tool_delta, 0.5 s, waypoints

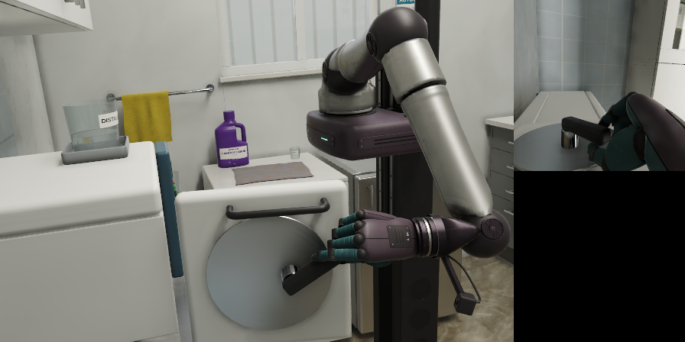R 84 338 686, -79 36 49, -61 -47 -64, 6, tips 16 35 122, 15 66 125, 7 45 63, -10 42 56, -22 42 51. Camera 564, -2 26 96, 100 7 0

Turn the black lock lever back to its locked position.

R536472506470509507494t500503499i503484495m500500501r500500500l500500499
